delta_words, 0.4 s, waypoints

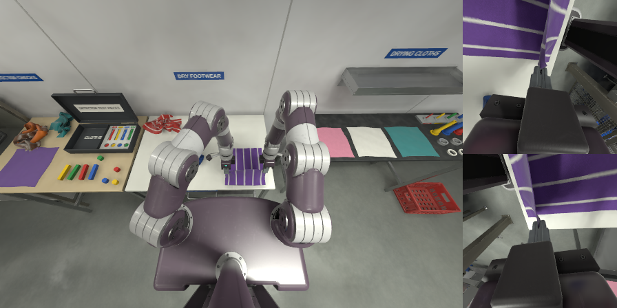R 193 809 357, 0 97 -23, 0 23 97, 2. L -28 811 352, -1 97 -25, 0 -25 -97, 2. Base. Head 0 60. Camera 1763, 0 87 50, 100 0 0

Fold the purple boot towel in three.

R down 26 away 31 tipnear 5 close 2 L down 26 away 31 tipnear 4 open 1 B500500500
